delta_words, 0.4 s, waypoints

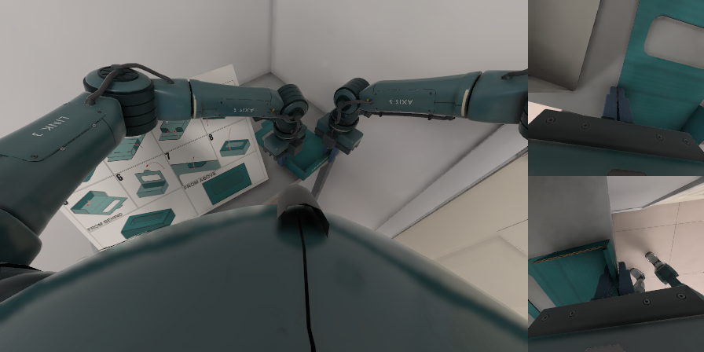R 192 517 408, 0 100 0, 69 0 -73, 11. L 53 517 391, -1 100 3, 73 -1 69, 1. Base. Head 7 57. Camera 1331, 0 84 55, 100 0 0

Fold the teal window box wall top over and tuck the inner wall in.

R left 2 up 4 away 2 tipaway 0 open 7 L left 1 near 1 tipaway 0 close 1 B500500500
